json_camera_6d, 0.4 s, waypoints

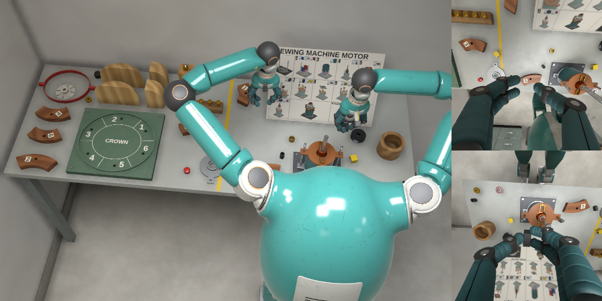R 399 -79 1645, 0 52 85, -100 0 0, 7, tips 0 -12 145, 12 13 146, -12 12 146. L 128 -168 1705, 0 52 85, 99 9 -6, 21, tips 0 20 145, 12 -18 146, -12 -19 146. Base. Camera 1668, -1 -53 -85
{"right": {"position": [0.399, -0.079, 1.645], "rotation": [0.003, 0.852, -0.524, -1.000, 0.004, 0.001], "gripper": 0.007, "thumb": [0.000, -0.012, 0.145], "index": [0.012, 0.013, 0.146], "middle": [-0.012, 0.012, 0.146]}, "left": {"position": [0.128, -0.168, 1.705], "rotation": [0.105, -0.849, 0.518, 0.995, 0.088, -0.057], "gripper": 0.021, "thumb": [0.000, 0.020, 0.145], "index": [0.012, -0.018, 0.146], "middle": [-0.012, -0.019, 0.146]}, "base": [0.000, 0.000, 0.000]}

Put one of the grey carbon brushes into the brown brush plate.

{"right": {"position": [0.397, -0.079, 1.644], "rotation": [0.004, 0.852, -0.523, -1.000, 0.006, 0.002], "gripper": 0.000, "thumb": [0.000, -0.006, 0.143], "index": [0.012, 0.008, 0.144], "middle": [-0.012, 0.007, 0.144]}, "left": {"position": [0.126, -0.168, 1.704], "rotation": [0.105, -0.844, 0.525, 0.994, 0.085, -0.061], "gripper": 0.025, "thumb": [0.000, 0.021, 0.145], "index": [0.012, -0.020, 0.147], "middle": [-0.012, -0.020, 0.147]}, "base": [-0.023, 0.040, 0.002]}
